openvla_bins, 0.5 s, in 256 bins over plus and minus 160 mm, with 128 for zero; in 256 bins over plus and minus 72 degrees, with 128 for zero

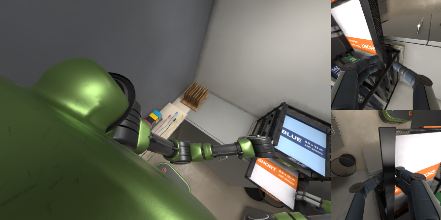R 700 457 572, -21 22 95, -73 -69 -1, 0, tips 0 -6 143, 12 10 142, -12 9 145. L 502 240 648, 62 50 60, -50 -33 80, 30, tips 0 24 145, 12 -23 147, -12 -23 146. Base. Camera 857, 0 -55 -84

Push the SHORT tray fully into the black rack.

153 104 141 128 128 128 5 128 110 136 128 144 136 128 147 138 87 111 129 128 128 128 58 128 128 128 128 128 128 128 128 128 128 128 128
